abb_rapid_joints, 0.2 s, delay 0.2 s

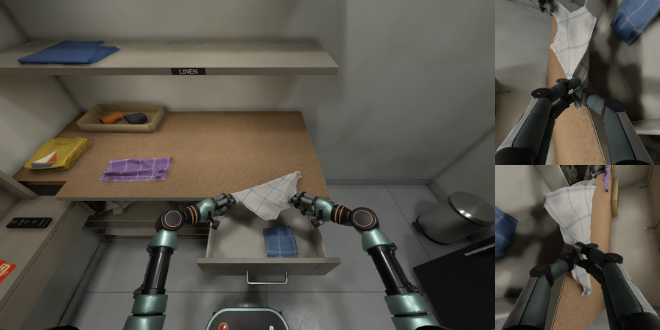R joints -8 22 102 77 -54 -57, 503 -179 843, 55 71 -43, 38 25 89, 0, tips 0 -3 145, 12 3 148, -12 2 146. L joints -8 -1 104 54 -61 -61, 501 61 837, 54 -72 -44, -33 29 -90, 0, tips 0 3 145, 12 -3 147, -12 -2 147. Torso joints 705. Base. Head 0 48. Camera 131 -1 1465, 67 0 -74, 0 -100 0
T_ROB_R: MoveAbsJ [-8.4,22.3,102.2,77.3,-54.2,-56.8], vmax, fine, tool0;
T_ROB_R: g_MoveTo 0.0;
T_ROB_R: Set_thumb [0.0,-3.0,145.1];
T_ROB_R: Set_index [11.5,3.5,147.9];
T_ROB_R: Set_middle [-11.5,1.9,146.1];
T_ROB_L: MoveAbsJ [-7.5,-1.5,104.2,54.3,-61.4,-60.6], vmax, fine, tool0;
T_ROB_L: g_MoveTo 0.0;
T_ROB_L: Set_thumb [0.0,3.2,145.3];
T_ROB_L: Set_index [11.5,-3.3,147.3];
T_ROB_L: Set_middle [-11.5,-1.8,147.2];
Set_torso [705.5];
Set_base [0.0,0.0,0.0];
Set_head [0.0,48.0];

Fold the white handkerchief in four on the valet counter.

T_ROB_R: MoveAbsJ [-6.1,22.3,107.8,69.0,-60.1,-36.1], vmax, fine, tool0;
T_ROB_R: Set_thumb [0.0,21.7,129.4];
T_ROB_R: Set_index [11.5,-19.9,135.3];
T_ROB_R: Set_middle [-11.5,-16.3,136.1];
T_ROB_L: MoveAbsJ [-5.2,-0.6,110.3,47.9,-68.6,-38.5], vmax, fine, tool0;
T_ROB_L: Set_thumb [0.0,-21.5,129.1];
T_ROB_L: Set_index [11.5,18.1,135.4];
T_ROB_L: Set_middle [-11.5,19.3,135.2];
Set_base [0.0,0.1,0.0];
